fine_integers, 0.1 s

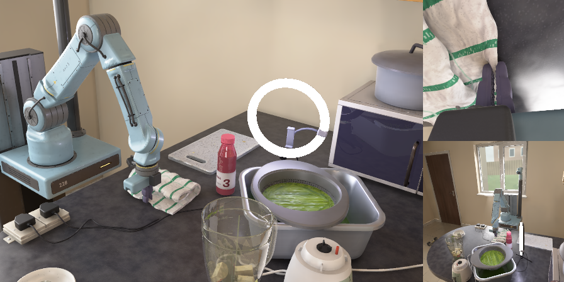R 503 32 15, -1 0 -100, 1 -100 0, 4. Camera 1324 -762 716, -54 73 -41, 80 61 3
50327,3178,1529,-31400,-127,82,352

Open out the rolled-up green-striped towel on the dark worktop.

50277,2916,1425,-31438,-130,106,0
